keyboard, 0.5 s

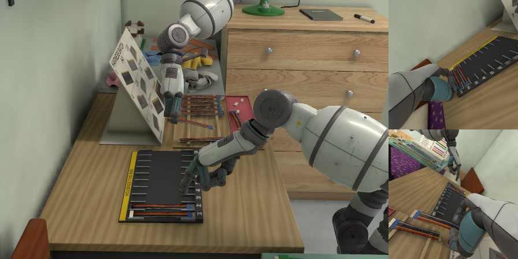R -43 611 1364, 1 100 -5, -10 -5 -99, 8, tips 24 38 134, 27 77 136, 9 55 79. L 69 618 971, 1 100 -1, 100 -1 1, 0, tips 44 -96 117, 40 -136 150, 7 -50 81. Base. Camera 697, 1 42 91, 100 -3 0

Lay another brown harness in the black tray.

R> a23 s116 q1 x8
